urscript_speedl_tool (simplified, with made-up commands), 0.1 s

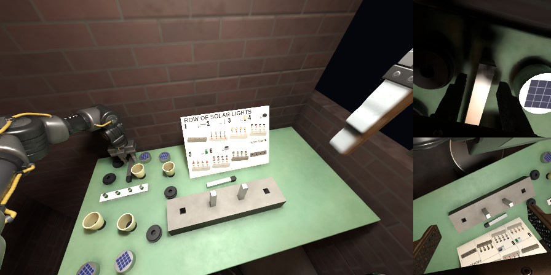R 208 128 111, -20 98 -8, -98 -21 -4, 110. L -397 633 462, 0 100 0, 97 0 23, 39. Base. Camera 661, 0 71 70, 100 0 0

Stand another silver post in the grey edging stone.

right: speedl(in_tool([0.000, 0.000, 0.000, 0.00, 0.00, 0.00]), a=5)
right: rq_move(0)
left: speedl(in_tool([-0.005, -0.003, 0.036, 0.00, -0.02, 0.00]), a=5)
left: rq_move(255)
set_base([0.000, 0.000, 0.00])
